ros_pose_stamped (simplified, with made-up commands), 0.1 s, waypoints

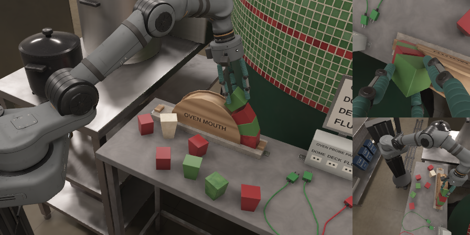R 701 238 205, 26 -23 -94, -91 -37 -17, 57. Base. Camera 319 -624 819, 16 77 -62, 98 -17 3
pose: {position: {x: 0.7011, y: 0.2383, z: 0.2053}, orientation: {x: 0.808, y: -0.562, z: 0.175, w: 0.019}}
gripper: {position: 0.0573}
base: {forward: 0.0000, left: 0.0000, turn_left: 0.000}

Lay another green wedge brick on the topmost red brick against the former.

pose: {position: {x: 0.7007, y: 0.2386, z: 0.2062}, orientation: {x: 0.808, y: -0.561, z: 0.176, w: 0.019}}
gripper: {position: 0.0464}
base: {forward: -0.0001, left: 0.0000, turn_left: 0.000}
